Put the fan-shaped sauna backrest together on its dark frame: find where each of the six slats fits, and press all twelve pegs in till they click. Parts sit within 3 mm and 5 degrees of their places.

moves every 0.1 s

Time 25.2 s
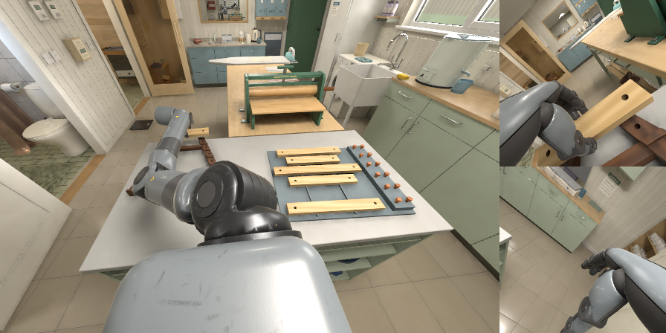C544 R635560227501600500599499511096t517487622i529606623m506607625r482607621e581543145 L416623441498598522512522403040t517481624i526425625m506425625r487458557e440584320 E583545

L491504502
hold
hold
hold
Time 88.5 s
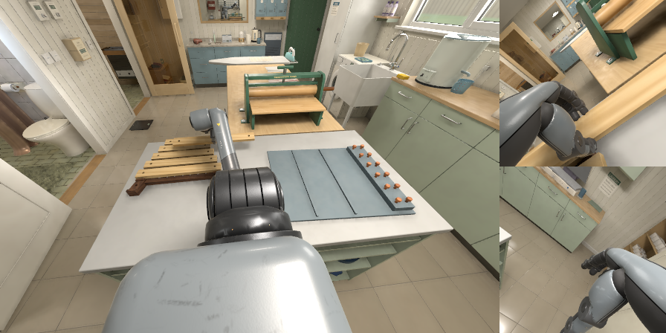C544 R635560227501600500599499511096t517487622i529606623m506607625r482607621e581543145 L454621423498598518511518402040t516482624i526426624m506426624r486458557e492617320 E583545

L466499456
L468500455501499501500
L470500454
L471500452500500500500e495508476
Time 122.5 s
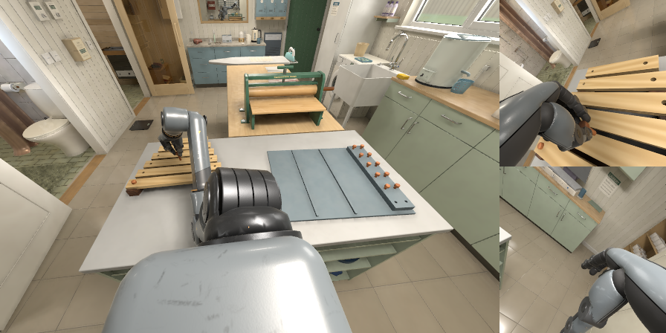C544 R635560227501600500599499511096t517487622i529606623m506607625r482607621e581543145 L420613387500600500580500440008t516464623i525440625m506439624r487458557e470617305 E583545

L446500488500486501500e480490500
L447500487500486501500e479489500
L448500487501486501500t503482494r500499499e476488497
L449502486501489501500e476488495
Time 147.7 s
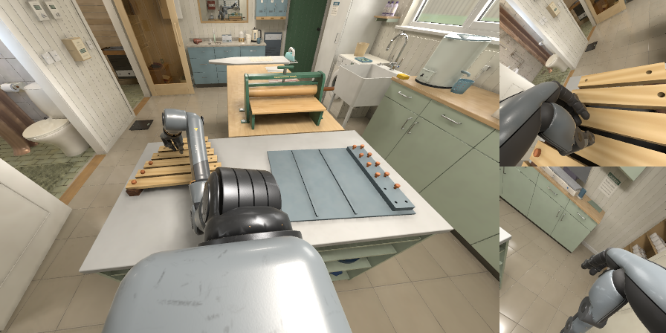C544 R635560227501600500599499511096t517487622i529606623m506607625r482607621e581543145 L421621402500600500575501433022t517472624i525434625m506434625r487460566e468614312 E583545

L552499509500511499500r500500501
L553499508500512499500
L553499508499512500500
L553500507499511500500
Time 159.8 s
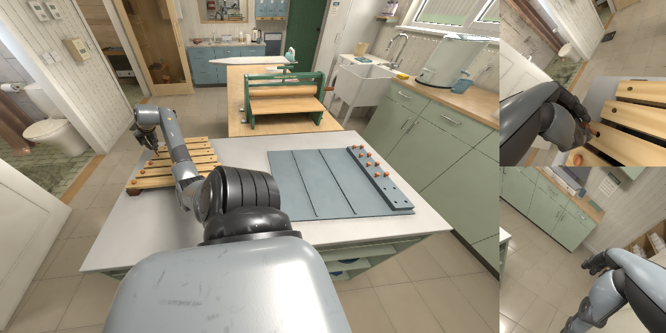C544 R635561227501600500599499511096t517487622i529606623m506607625r482607621e581543145 L388620406500600500585500448008t517465623i525442624m506440624r487458557e458601325 E583545

L500505499
L500505500
L500504500
L500504500
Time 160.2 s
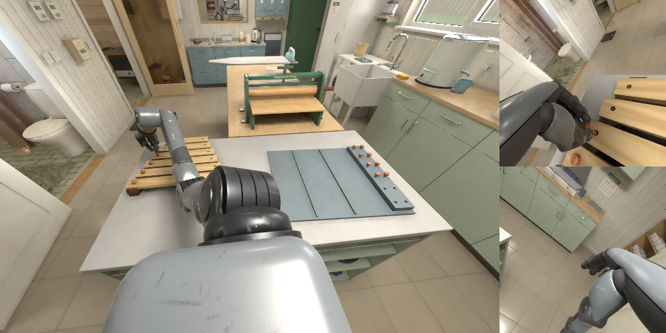C544 R635561227501600500599499511096t517487622i529606623m506607625r482607621e581543145 L388622406500600500585500448008t517465623i525442624m506440624r487458557e459602324 E583545

L500505500
L500505500
L500505500
L500506500
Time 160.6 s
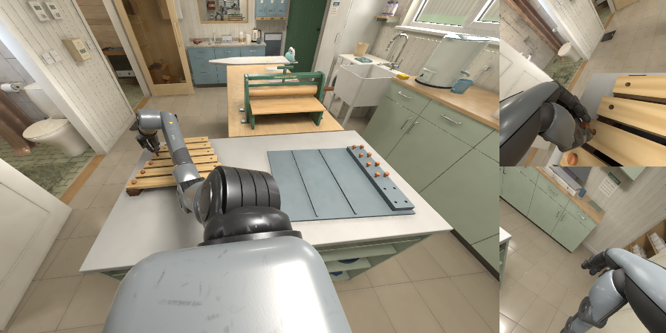C544 R635561227501600500599499511096t517487622i529606623m506607625r482607621e581543145 L388625406500600500585500448008t517465623i525442624m506440624r487458557e459602324 E583545

L500506500t503482494r500499499
L500506499
L500505499
L500504500500500499500
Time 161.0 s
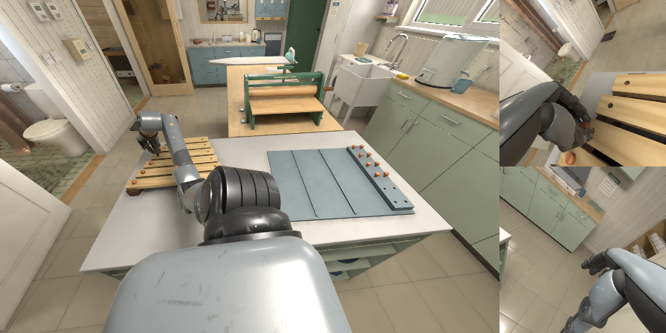C544 R635561227501600500599499511096t517487622i529606623m506607625r482607621e581543145 L387626406499600500585501448008t517465623i524442624m506440624r486457556e459603324 E583545

hold
hold
L500501501500500500500
hold
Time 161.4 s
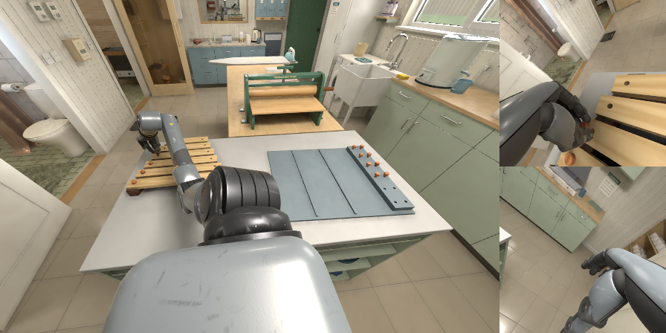C544 R635561227501600500599499511096t517487622i529606623m506607625r482607621e581543145 L388626406500600500585500448008t517465623i524442624m506440624r486457556e459602324 E583545

hold
hold
L500500500
hold
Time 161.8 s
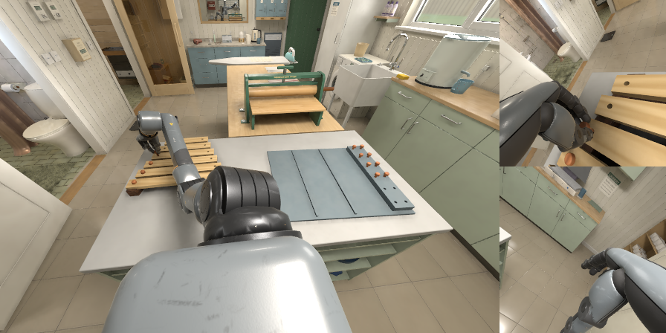C544 R635561227501600500599499511096t517487622i529606623m506607625r482607621e581543145 L388626406500600500585500448008t517465623i524442624m506440624r486457556e459602324 E583545

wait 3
Lt501491497i500505498m500504498
Lt500501500i500501500m500501500
Li500499500m500499500
Lt500501500i500498500m500498500
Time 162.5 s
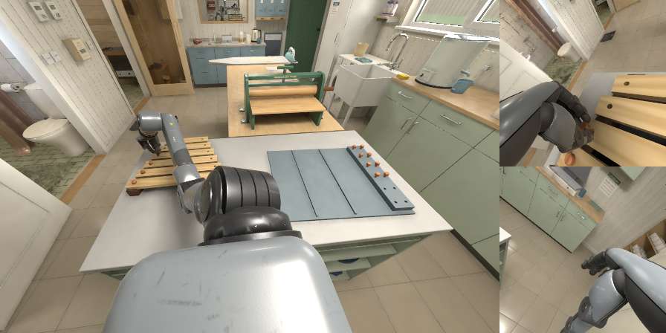C544 R635561227501600500599499511096t517487622i529606623m506607625r482607621e581543145 L388626406500600500585500448011t517467624i525441625m506439624r486457556e459602324 E583545

Lt500501500i500498500m500497500
Lt500502500i500497500m500497500
Lt500504500i500496500m500497500
Lt500503500m500499500r500500501
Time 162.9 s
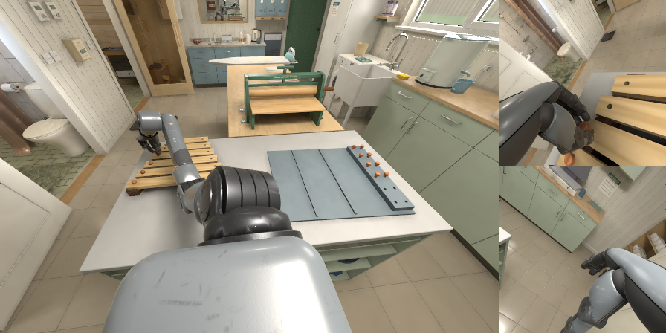C544 R635561227501600500599499511096t517487622i529606623m506607625r482607621e581543145 L388626406500600500585500448017t517470624i525437625m506436624r486457556e460602323 E583545

Lr500501505
Li500499500
L500495500r500501505
L500485499499500500500m500499500r500501505
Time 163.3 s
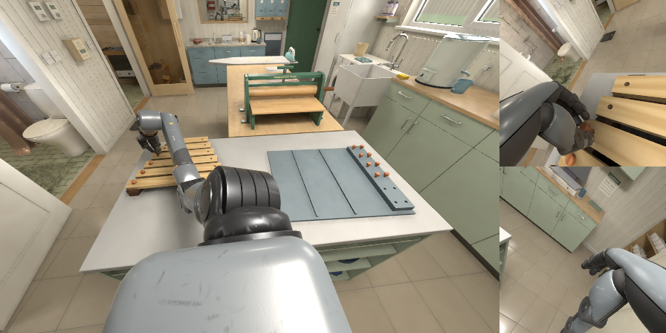C544 R635561227501600500599499511096t517487622i529606623m506607625r482607621e581543145 L388624406500600500585500448019t517471623i525436625m506436624r487458562e459602324 E583545

L501482500t500495500i500505500m500504500r500502506
L501487502
L501493503t500495500i500505500
Lt500496500i500505500m500504500
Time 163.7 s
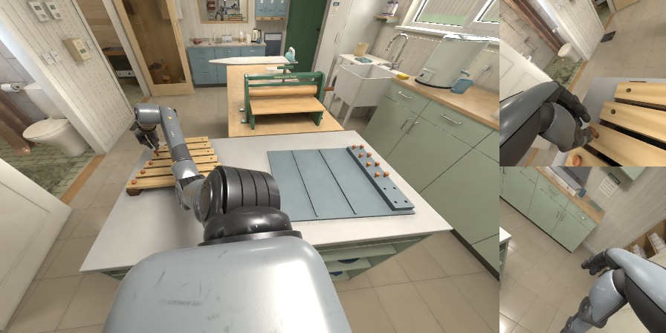C544 R635561227501600500599499511096t517487622i529606623m506607625r482607621e581543145 L388619407500600500585500448010t517466624i525441625m506440624r487460567e458600325 E583545

Lt500496500i500505500m500504500
Lt500496500i499505500m500504500
L500501500t500496500i499506500m500505500
L500503500t500496500m500505500
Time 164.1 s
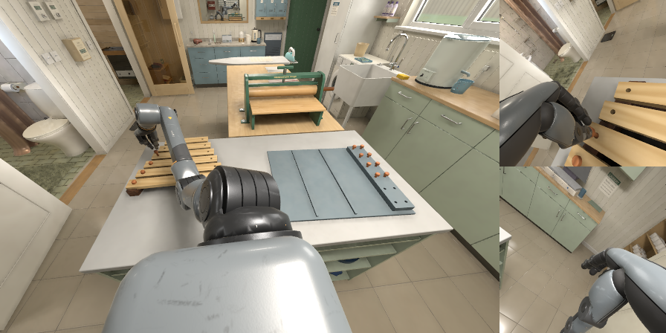C544 R635561227501600500599499511096t517487622i529606623m506607625r482607621e581543145 L388620407500600500585500448000t517462624i524447625m506445624r487460567e458600325 E583545

L500505500t500496500m500505500
L500508500t500497499i500503499m500501499
L500511500t501490497i500506498m500503498r500499498
L500512499t502484494i499509496m500506497r500500497
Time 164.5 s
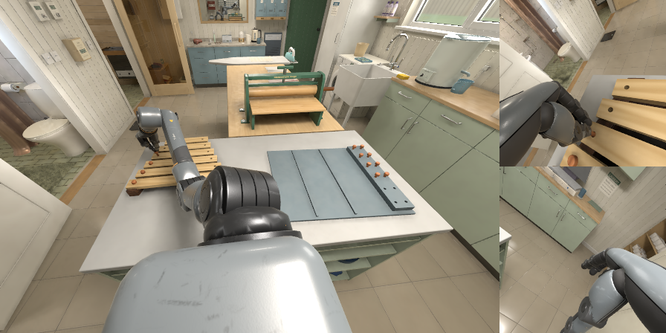C544 R635561227501600500599499511096t517487622i529606623m506607625r482607621e581543145 L388623407500600500585500448000t517459623i524448625m506449622r487460566e459601325 E583545

L500512499t501491497i500505498m500502500r500500497
L500514500t502486495i499509497m500504499r500500497
L500515500t503481492i499512496m500505498r500500497
L500519500r500500497
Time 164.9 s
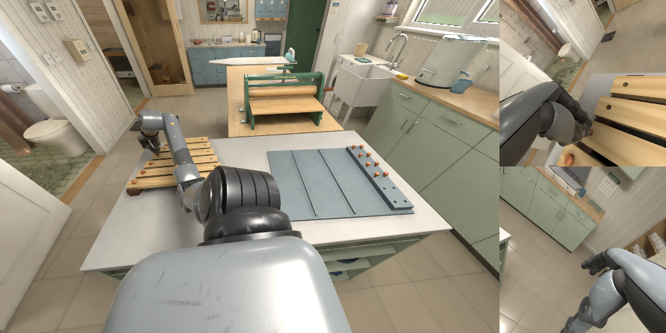C544 R635561227501600501599499511096t517487622i529606623m506607625r482607621e580543146 L388626408499600500585501448000t516459623i524450625m506452622r487460562e459602325 E583545

L500521500r500500497
L499518501r500500497
L499515500
Lr500499498
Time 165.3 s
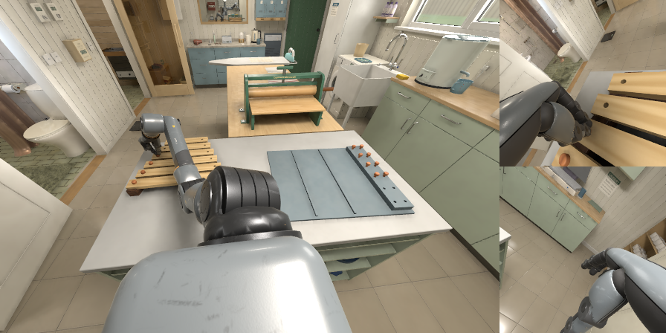C544 R635561227501600501599499511096t517487622i529606623m506607625r482607621e580543146 L388628408499600500585501447000t516459623i524451625m506452621r487460559e459603325 E583545

Lr500499498
hold
Lr500499499
L501504500
L502489501r500498499
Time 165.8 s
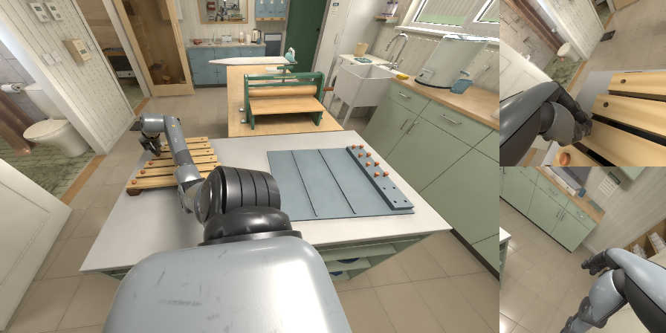C544 R635561227501600500599499511096t517487622i529606623m506607625r482607621e581543145 L388628407500600499585500448000t516458623i524451625m506451622r487458557e460602324 E583545

L512479505500502499500t503484494i499507497m500502499r500499500
L530478510500506500500t502496497i500498499m500495500r500501504
L545485512500509500500t501509500i501488501m500486502r500500507
L550492514500510500500t501514501i501486500m500484502r500502508
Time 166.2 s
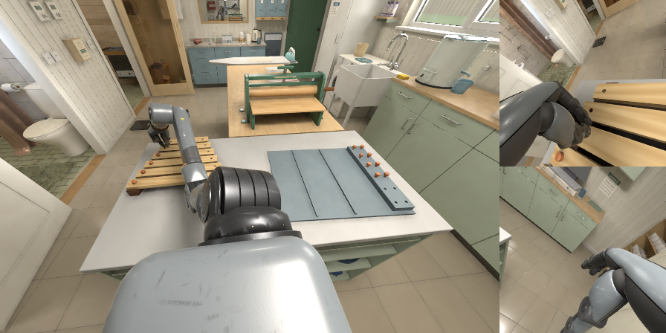C544 R635561227501600500599499511096t517487622i529606623m506607625r482607621e581543145 L403620412500600500580500440001t517461622i524445625m506443623r487458561e464604325 E583545

L551498515500510500500i501487500r500501507
L551500514500510499500
L551500513500511499500
L552499511500511500500
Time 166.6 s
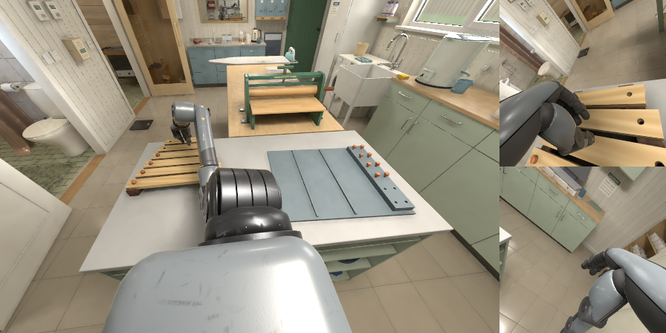C544 R635561227501600500599499511096t517487622i529606623m506607625r482607621e581543145 L426620417500600500569500428021t517472624i525434625m506434624r487459567e473609324 E583545

L553499510500510500500
L553499510500510499500
L552499509500511499500
L552500507500511499500
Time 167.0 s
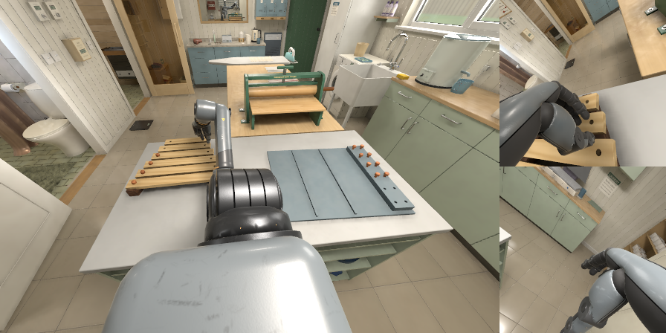C544 R635561227501600500599499511096t517487622i529606623m506607625r482607621e581543145 L449620421500600500556500417021t517472624i525434625m506434624r487459567e481612324 E583545

L553500506499511499500
L553499505500511499500
L553499504500511500500
L553499503500511500500
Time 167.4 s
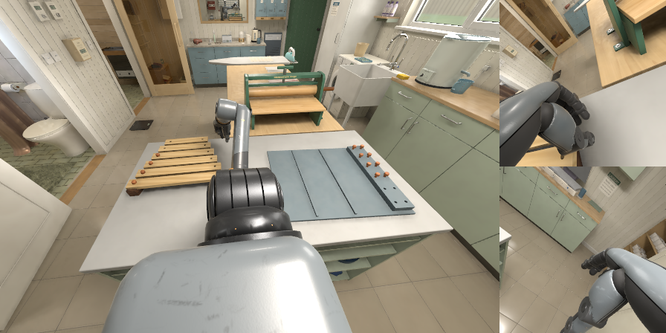C544 R635561227501600500599499511096t517487622i529606623m506607625r482607621e581543145 L473620424499600500542500409021t517472624i525434625m506434624r487459567e490614324 E583545

L553499502500511499500
L553499501500511499500
L553499499500511499500
L553499498500511499500
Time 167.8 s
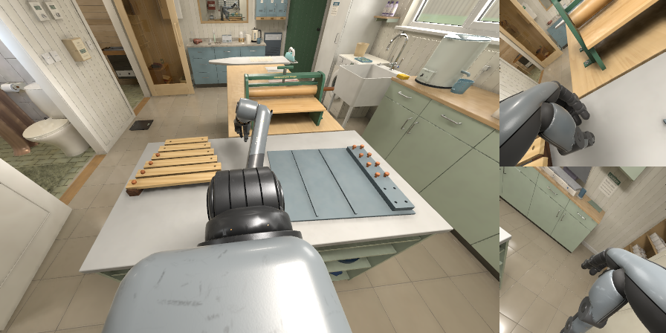C544 R635561227501600500599499511096t517487622i529606623m506607625r482607621e581543145 L497619423500600500526500403021t517472624i525434625m506434624r487459567e497615323 E583545

L553499497500511500500
L553499496500511500500
L553499494500511499500
L553499493500511499500
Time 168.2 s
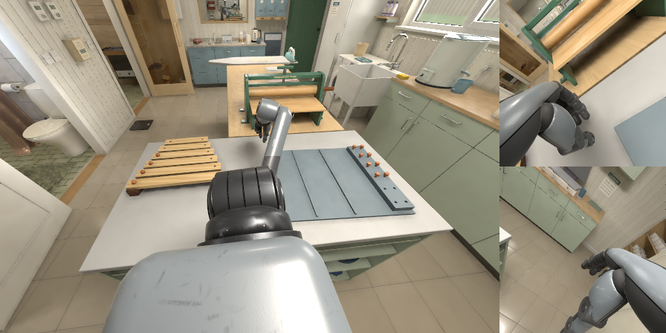C544 R635561227501600500599499511096t517487622i529606623m506607625r482607621e581543145 L520619421500600500509500400021t517472624i525434625m506434624r487459567e505616322 E583545

L553499492500512499500
L552500491500512499500
L552500490500511500500
L552499488500511500500e514498499
